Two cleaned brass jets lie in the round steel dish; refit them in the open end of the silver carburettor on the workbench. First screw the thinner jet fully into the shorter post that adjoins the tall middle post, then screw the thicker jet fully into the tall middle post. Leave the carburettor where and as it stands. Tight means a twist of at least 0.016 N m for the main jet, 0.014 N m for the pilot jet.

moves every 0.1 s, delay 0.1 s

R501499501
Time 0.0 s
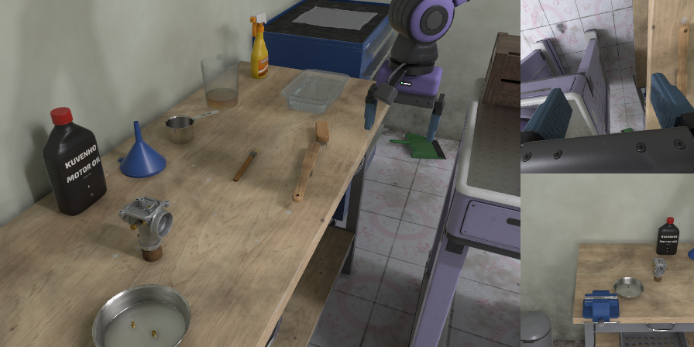C533 R562594427501600500409500541094e637474444

R497499499
R491500496
R482502492
R475504489499501501500
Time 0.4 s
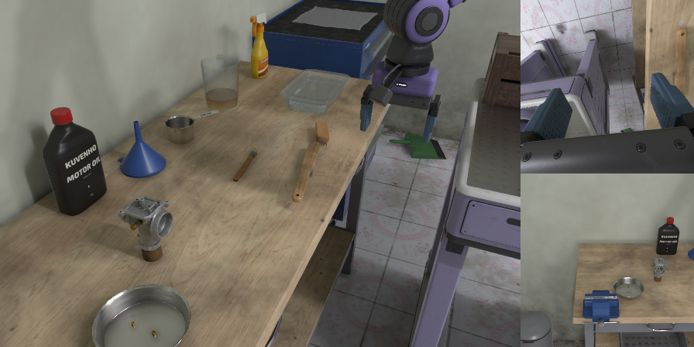C533 R556595425501600500409500541094e633475443

R467505486
R460505483500501500500
R455506481500501500500
R453506480500501501500
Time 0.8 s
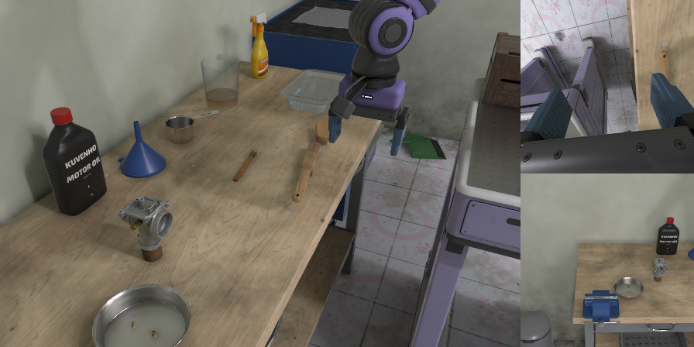C533 R538598417500600500410500543094e619481438

R453506480500501501500
R453506480
R455506481500501500500
R454506481499502500500
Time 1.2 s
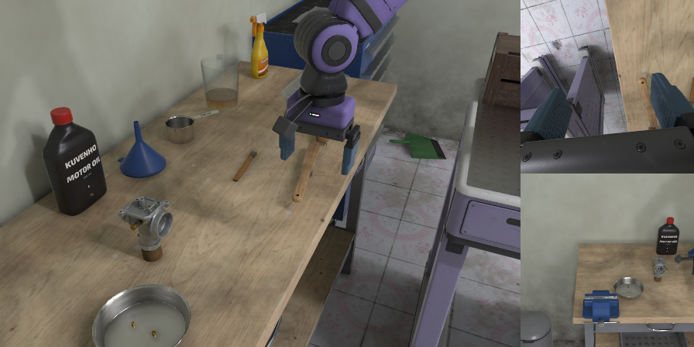C533 R520601409501600501410500544094e602491432

R453506480
R455506481500501501500
R454506480500501501500
R454506480500501501500
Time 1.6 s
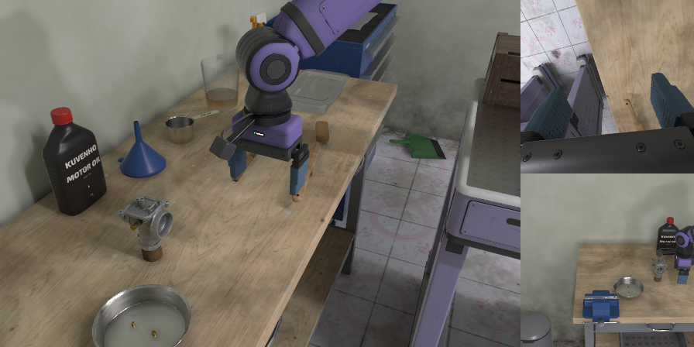C533 R499604400500600500411500546094e587504426

R454508480500501501500
R455509481
R456512482499501501500
R456515482499502500500
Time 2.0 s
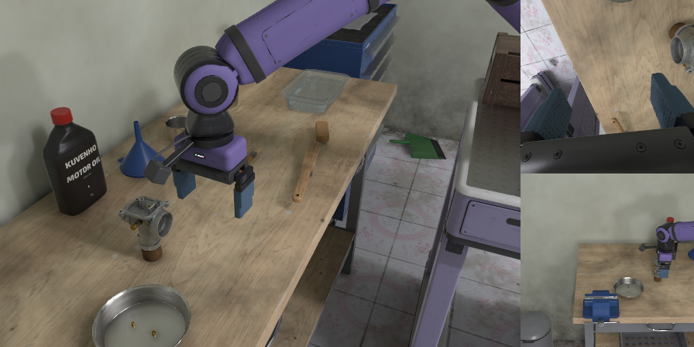C533 R479609391500600500412500547094e573523420

R459518483
R463521484500501501500
R469521486
R476520489
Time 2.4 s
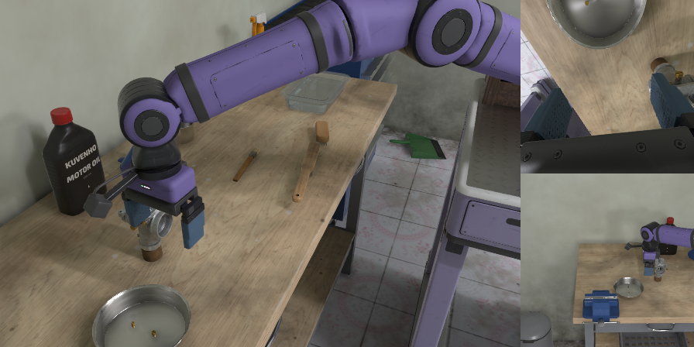C533 R462618384500600500413500549094e560551416

R483516493
R488512495
R494508498500501500500e492558498
Re497530500
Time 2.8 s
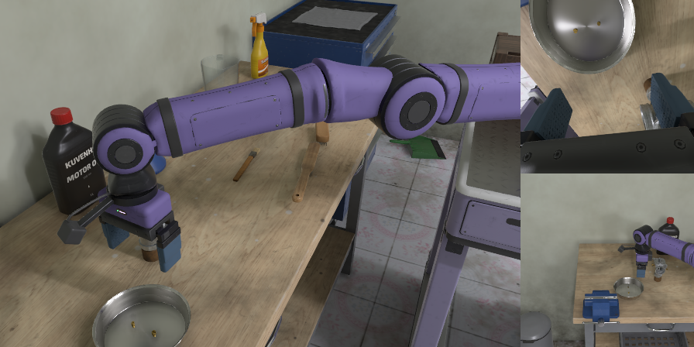C533 R456624381500600500413500549094e555577414

hold
hold
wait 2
R502503497500500501460
R502504497500500501460
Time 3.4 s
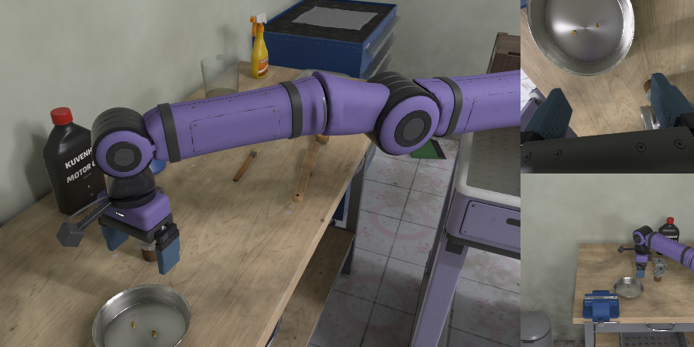C533 R456624381500600500413500550094e555578414

R502502499500500500460e500505499
R501498501499500500460
R502500500500500500465
R502497501
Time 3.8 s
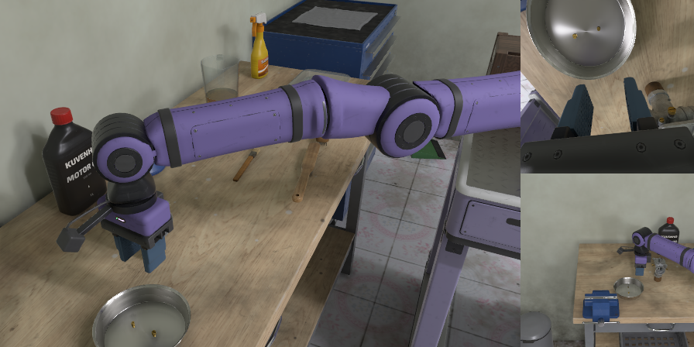C533 R456626380500600500413500550018e555580414

hold
R502498501
hold
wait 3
R502492501
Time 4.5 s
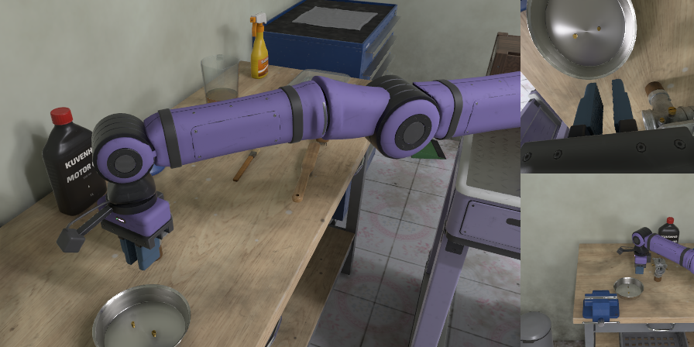C533 R456626380500600500413499550015e555580414

R502485501
R503479502
R504478503e502478502
R504482504
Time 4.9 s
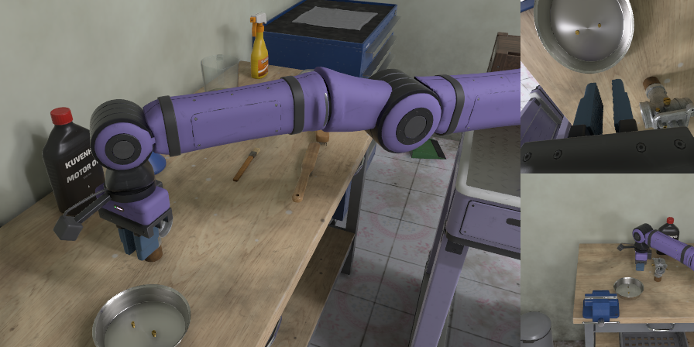C533 R456618381500600500413499550015e555574414

R505488505
hold
R503496501
R502499500
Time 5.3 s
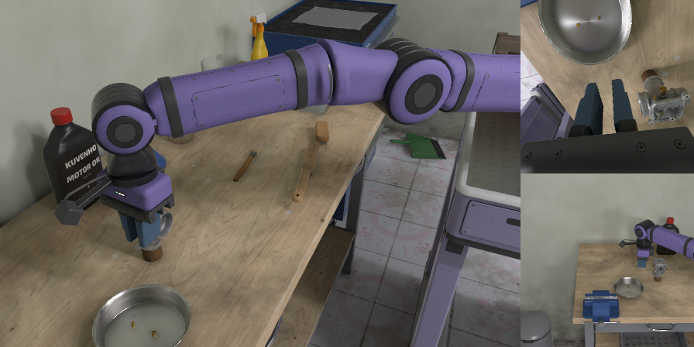C533 R457616382500600500413500550015e557565415

hold
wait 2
R502497501
R503497501
R503497501
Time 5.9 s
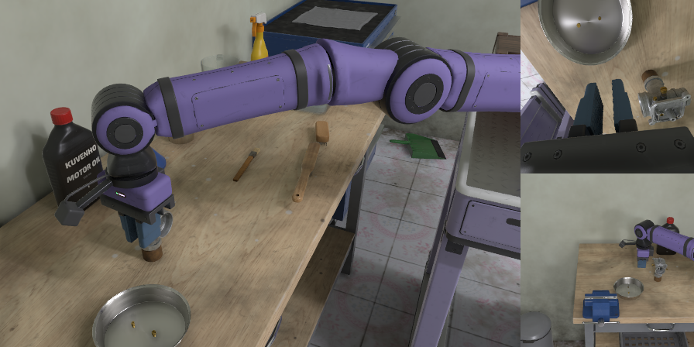C533 R457616382500600500413499550015e557564415

hold
hold
R501504498
R499509496499500500500
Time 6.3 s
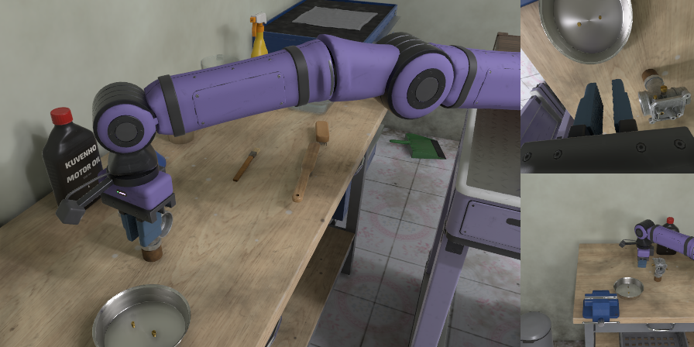C533 R457616382499600500413499550015e557564414

R498513494e494546497
R499508497e495540498
Re499518499
R502497501
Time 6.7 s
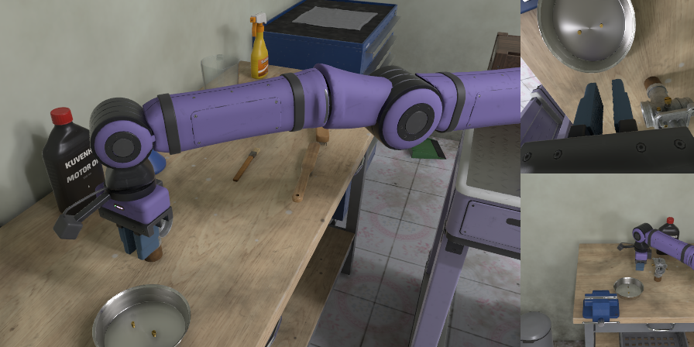C533 R456621380500600500413500550015e555577414

hold
hold
R502501500
R502503499
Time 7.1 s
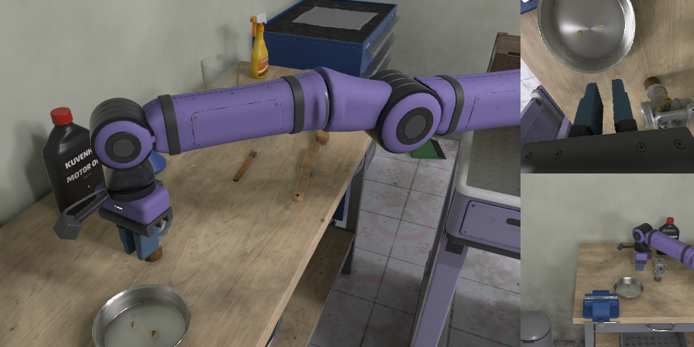C533 R456621380500600499413500550015e555578414

R503502499
hold
R502498501
hold
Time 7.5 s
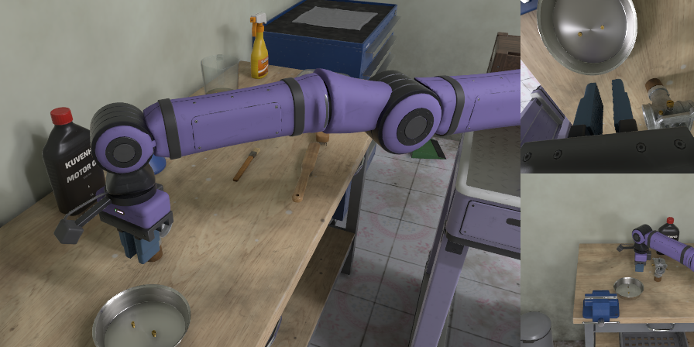C533 R456622379500600500413500550015e555577413

hold
R502504499
R502505499
R502502499
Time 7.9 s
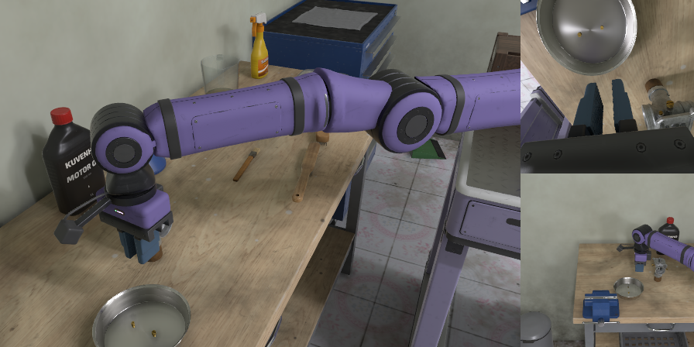C533 R456623379500600500413500550015e555577413

hold
hold
R502499501
R502499501500500500491
hold
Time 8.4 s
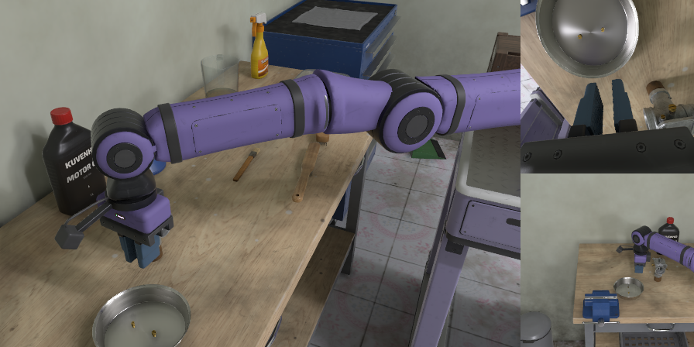C533 R456624379500600500413500550009e555577413

hold
hold
R502497501
R502491501e500506500
R503484501e501494500
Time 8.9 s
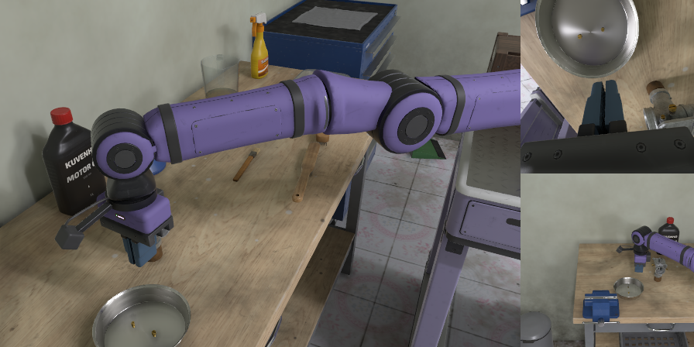C533 R456622379500600500413500550002e555578413

R504476503
R504470504e501487501
R502479503e499502501
Re499505500
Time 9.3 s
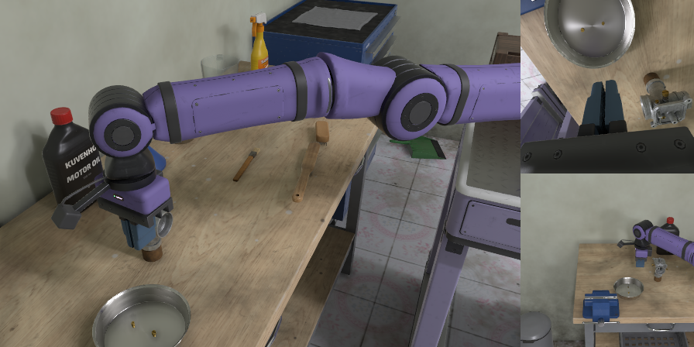C533 R457614380500600500413500550002e555573414

R502498501
hold
hold
R500503498499503501513e501490500
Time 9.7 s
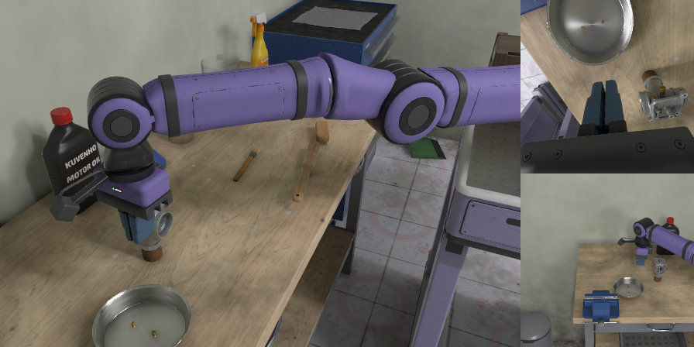C533 R457613380500600499413500550002e555573414

R499509495497507502500
R497514491495511504500
R495520489494514505500
R493526486494518505500
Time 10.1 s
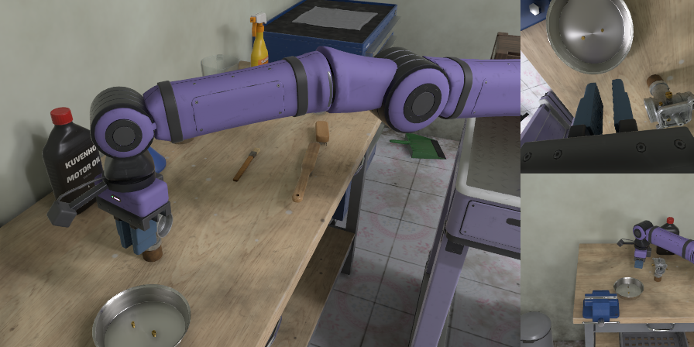C533 R455619377495600495420500560015e557566413

R491532485494520505500
R492534486495519505500
R494531490496516505500
R497528494497513504500
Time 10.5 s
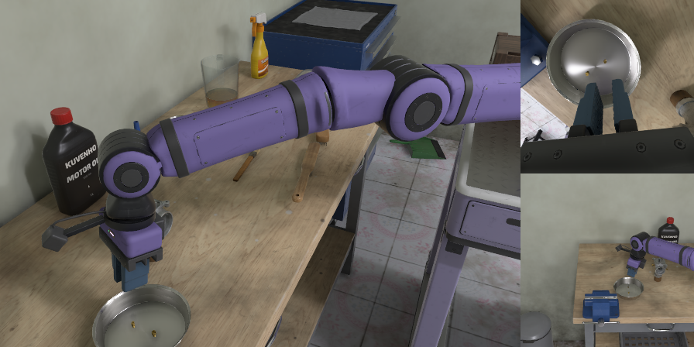C533 R451633371486598490440500580015e556573411

R500521497499509502500
R501514499
R501509500
R501503501
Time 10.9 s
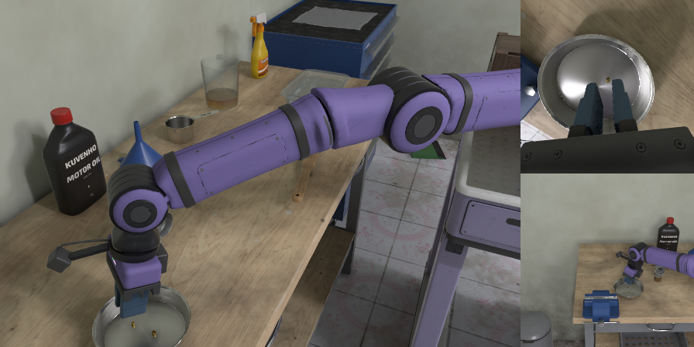C533 R451643370482598490449500586015e556576410

hold
hold
R502505501
R502511501
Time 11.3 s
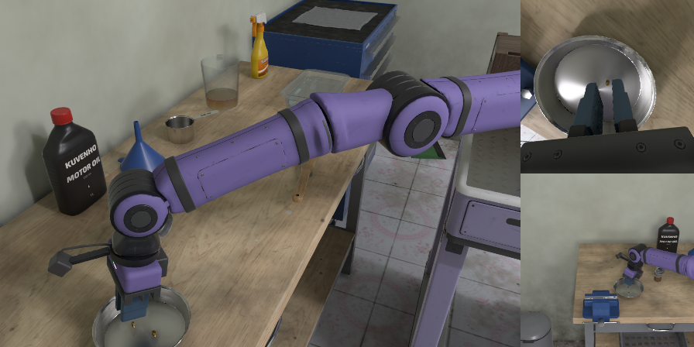C533 R451644369482598490449500586015e556577410

R502513500
R501511500
R501507500
R501503501
